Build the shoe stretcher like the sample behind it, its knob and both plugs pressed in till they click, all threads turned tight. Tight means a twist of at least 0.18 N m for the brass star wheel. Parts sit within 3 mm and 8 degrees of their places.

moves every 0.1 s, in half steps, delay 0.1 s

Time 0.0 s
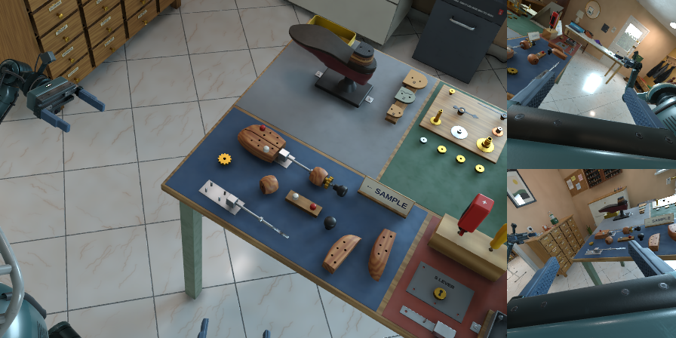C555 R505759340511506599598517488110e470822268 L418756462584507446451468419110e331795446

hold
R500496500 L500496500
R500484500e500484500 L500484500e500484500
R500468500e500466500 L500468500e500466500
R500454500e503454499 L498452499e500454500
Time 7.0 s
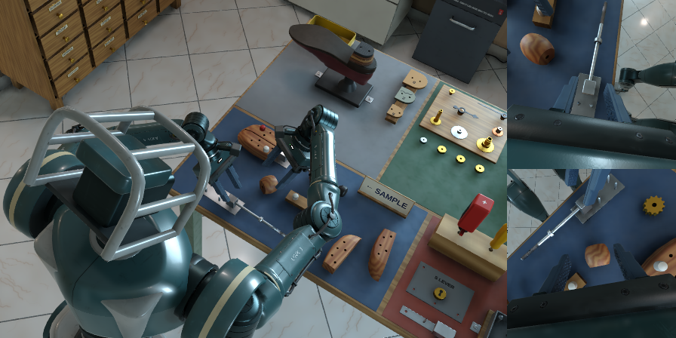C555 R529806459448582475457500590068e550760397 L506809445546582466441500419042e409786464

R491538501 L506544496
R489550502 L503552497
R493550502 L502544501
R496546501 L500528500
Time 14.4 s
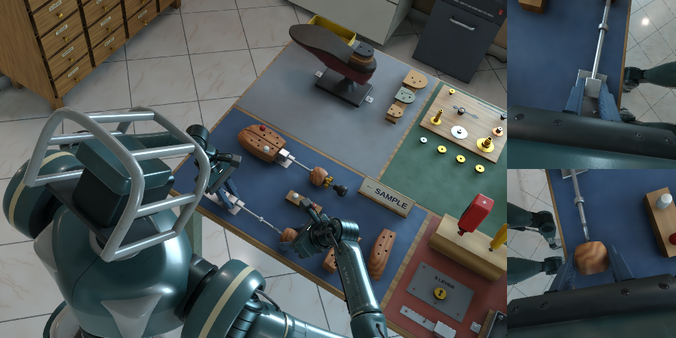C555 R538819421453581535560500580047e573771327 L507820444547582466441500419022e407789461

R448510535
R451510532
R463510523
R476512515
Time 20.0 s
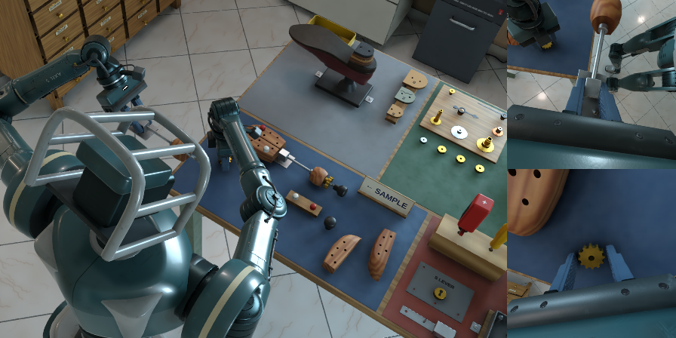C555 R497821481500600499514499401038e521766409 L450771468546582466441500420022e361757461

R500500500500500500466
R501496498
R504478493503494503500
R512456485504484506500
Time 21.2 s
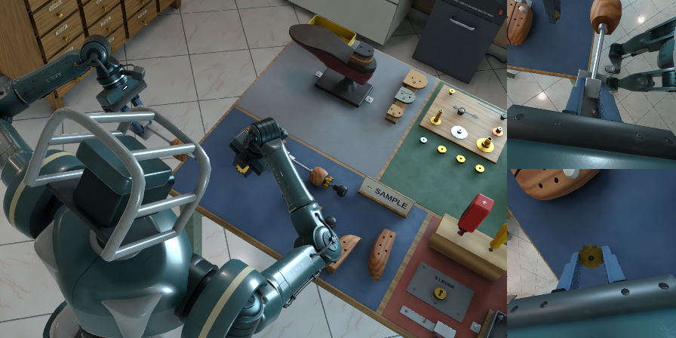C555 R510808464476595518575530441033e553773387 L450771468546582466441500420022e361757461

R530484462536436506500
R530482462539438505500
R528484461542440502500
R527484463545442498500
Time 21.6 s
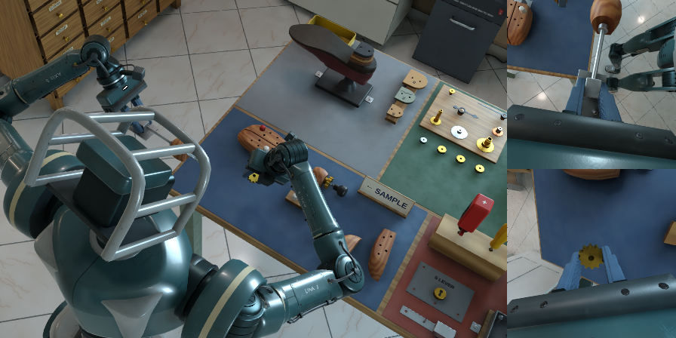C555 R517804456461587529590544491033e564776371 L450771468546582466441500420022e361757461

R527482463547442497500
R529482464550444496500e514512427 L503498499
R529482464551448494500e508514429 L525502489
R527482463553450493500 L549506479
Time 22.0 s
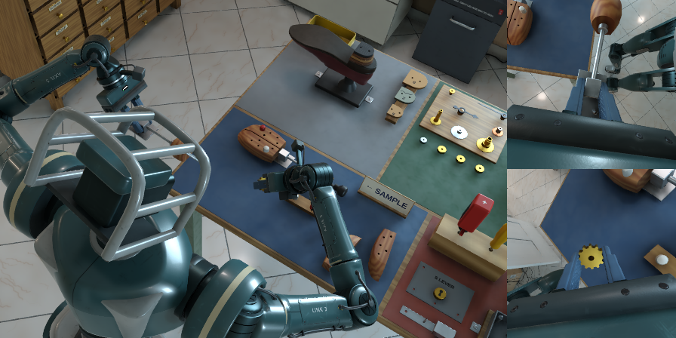C555 R524799447446574541581533548033e569778351 L450771468546582466441500419022e363758462

R529482464556452492500 L567508470
R530482462558454490500 L576510465
R528482461559456488500 L577510465
R528482461560460487500 L577510465
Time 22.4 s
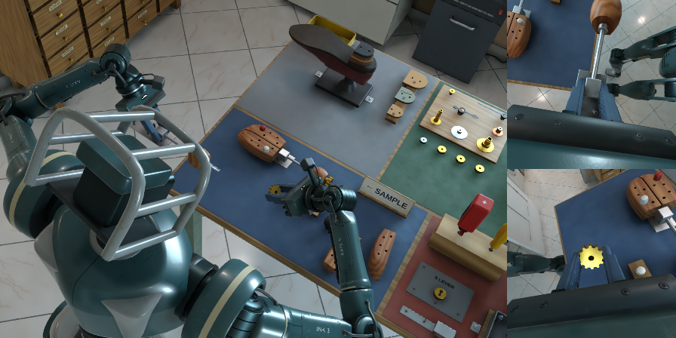C555 R530796440436560548563505577033e570779340 L463773462546582466441500420022e373763467

R530480462562464485500 L577510465
R531480460565466484500 L576510465
R531480460565468484500 L576510465
R533478459567470483500 L577510465
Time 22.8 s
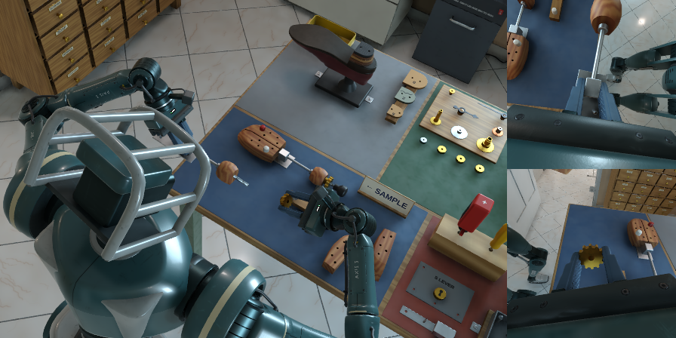C555 R536792431428543554539461583033e568781328 L480776455546582466441500420022e389768471

R534478457567474483500e473526468 L577510465
R535478455567478483500 L577510465
R537476453570482482500 L577510465500500500500
R540474450570486482500 L577510467
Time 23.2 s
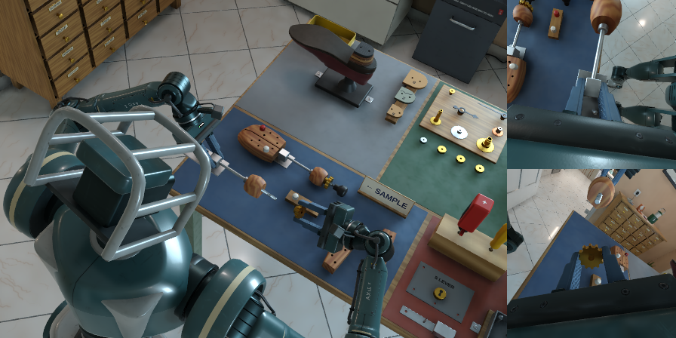C555 R544787422422524558519421559033e563786320 L497779447546582466441500420022e406771473

R542474447568490481500 L567508470
R537472447563492482500 L555506476
R516476465549494487500e471532505 L532502488
R496484488530498493500e471536517
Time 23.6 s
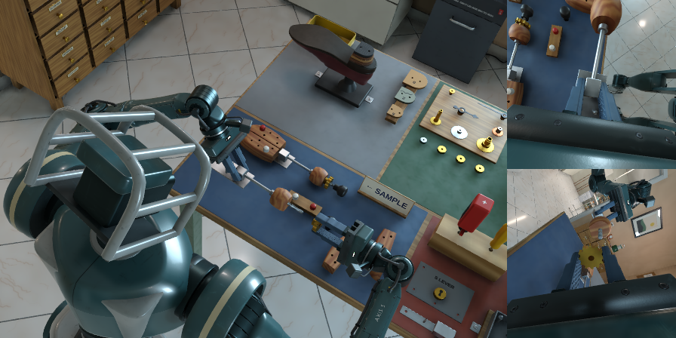C555 R554781410420505560504401513033e557790316 L512781441546582466441500420022e421771471

R489492501514498496500e480524514
R494496500
hold
hold
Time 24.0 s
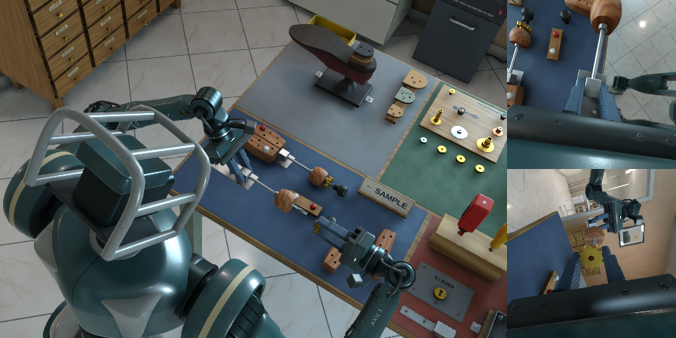C555 R553779409419499559500400499033e553795318 L513781440546582466441500420022e422771471

hold
hold
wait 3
R497494514
R495488526501500503500
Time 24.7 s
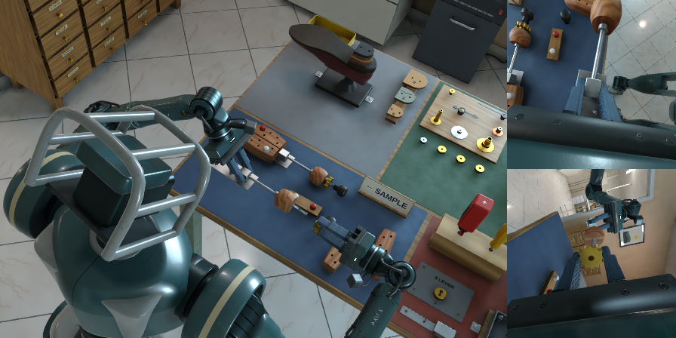C555 R553779409419499559500400500033e553795318 L513781440546582466441500420022e422771471

R487492525
R482496517
R481498512
R483500511
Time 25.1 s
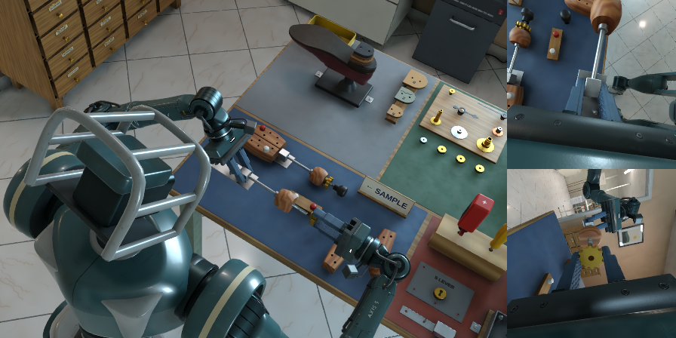C555 R550777414419498559502400499033e553796321 L513781440546582466441500420022e422771471

R485500512
R486500510 L501498498
R487498508
hold
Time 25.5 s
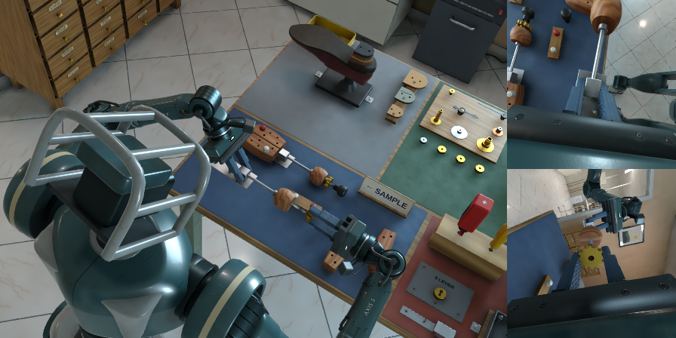C555 R548778415419498559501400499033e553797322 L512781441546582466441500420022e421771471

hold
R490500505
hold
R496500501
R501500496
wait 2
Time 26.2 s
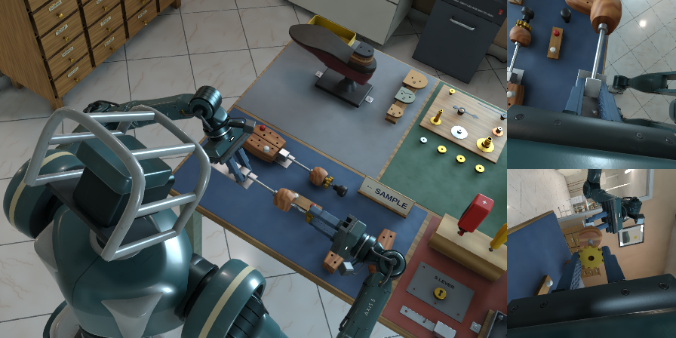C555 R549778415419498559501400499033e553797322 L512781441546582466441500420022e422771471

hold
R496500501
R496498501
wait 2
R497496501
R497496503
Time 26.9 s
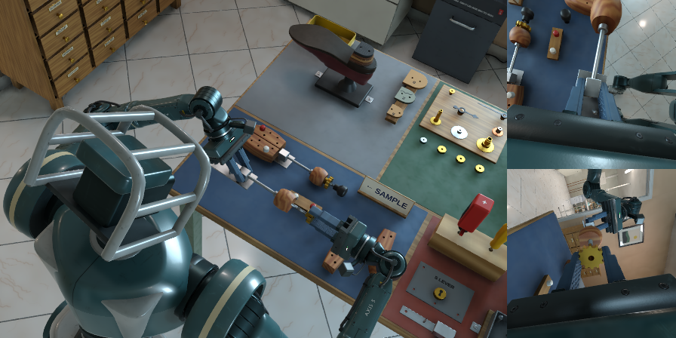C555 R549778415419498559502400499033e553797322 L512781441546582466440500420022e422771471

R499498504
R497500503
R497502503
hold
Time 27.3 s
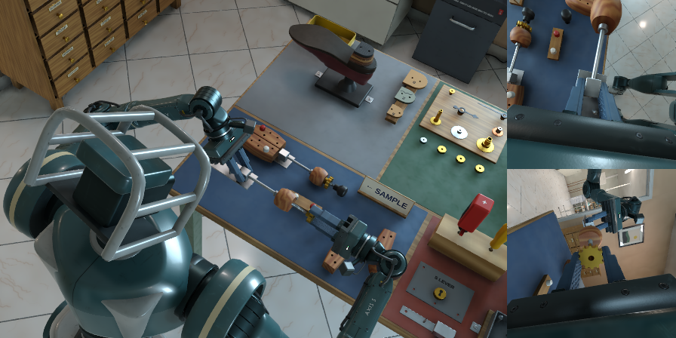C555 R549778415419498559501400499033e553797322 L512781441546582466441500419022e422771471

R496502501
R494500500
R494500498
R494498500
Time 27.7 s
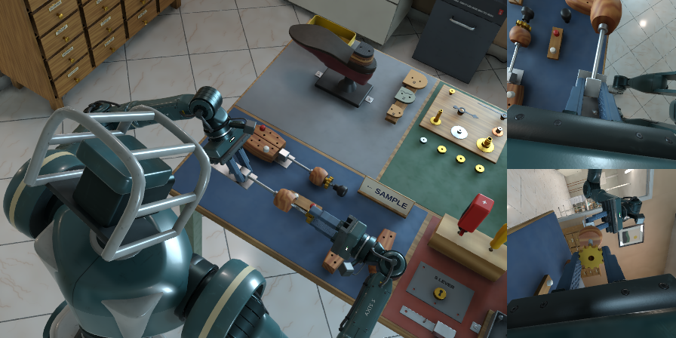C555 R549778415419498559502400499033e553797322 L512781441546582466441500420022e422771471

hold
R492496504
R492498506
hold
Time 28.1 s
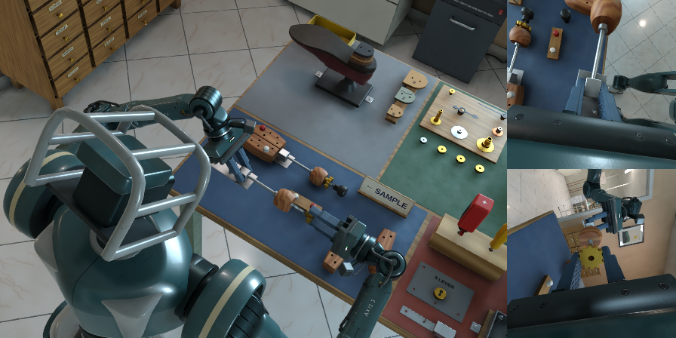C555 R548778415419498559501400499033e553797322 L512781441546582466440500420022e422771471

R494500506
hold
hold
R496498499
R501498498
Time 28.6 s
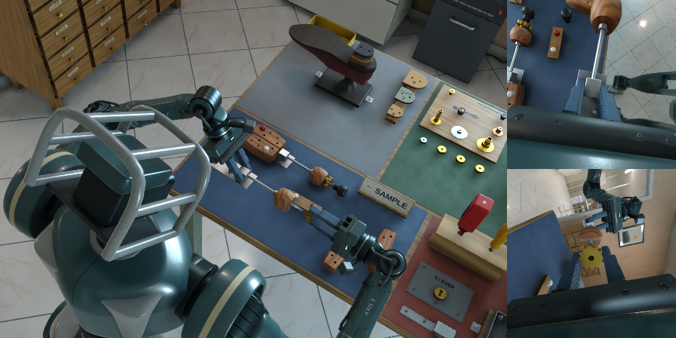C555 R549778415419498559501400499033e553797322 L512781441546582466441500419022e422771471

R501500498
R497502501
R496502501
R494500498
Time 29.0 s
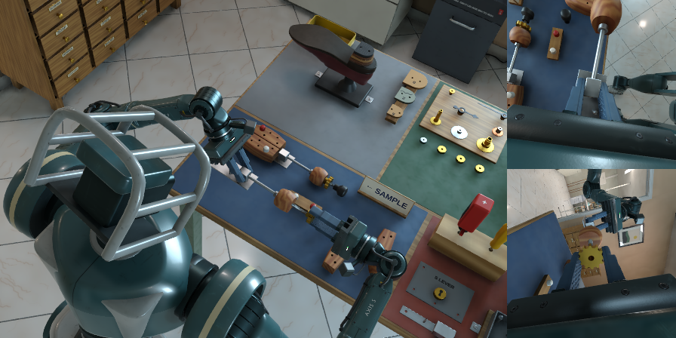C555 R549778415419498559502400499033e553797322 L513781441546582466441500419022e422771471

R494498498
R496496501
R497496503
R499496504
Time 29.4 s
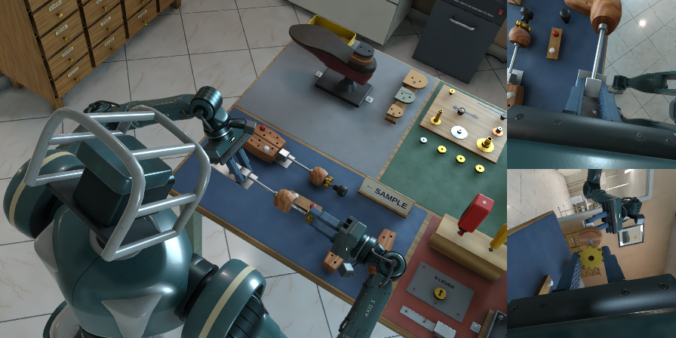C555 R549778414419498559501400499033e553797322 L512781441546582466440500420022e422771471

R499496504
R499498504
R499502504
R497504503
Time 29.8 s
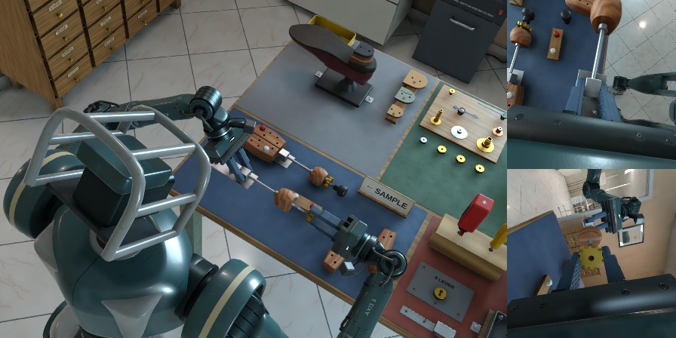C555 R549777415419498559501400499033e553797322 L513781441547582466441500419022e422771471

hold
R494504500
R494502498
R494500498
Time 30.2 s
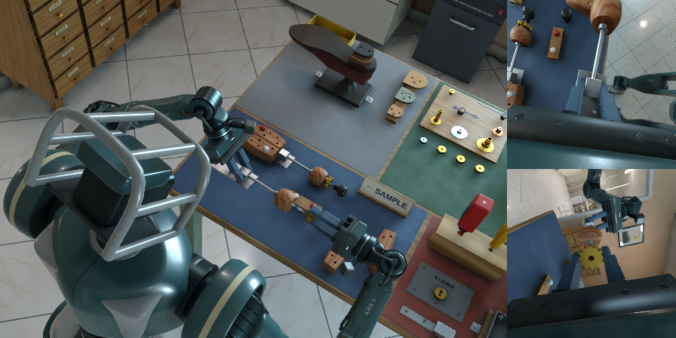C555 R549778415419498559502400499033e553797322 L512781441546582466441500419022e422771471

R494496498
R494494500
R495494502
R497494503
